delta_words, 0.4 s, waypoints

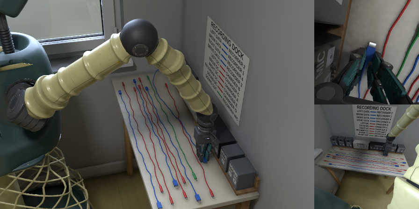R 197 1126 1186, 0 100 0, -97 0 -25, 15. Base. Camera 1904, 0 59 81, 100 0 0

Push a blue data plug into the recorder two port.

R left 7 up 75 away 8 ccw 19 close 15 B500500500
